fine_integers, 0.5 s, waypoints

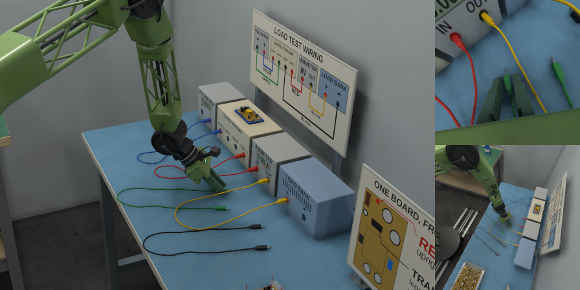R 920 -225 8, 30 -59 -75, -89 -45 0, 22. Base. Camera -373 -924 1015, 75 42 -50, 50 -87 2
92030,-22459,780,22430,-13803,8469,2180,0,0,0

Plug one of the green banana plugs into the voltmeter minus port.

92076,-22387,799,22477,-13871,8526,77,1,-2,2
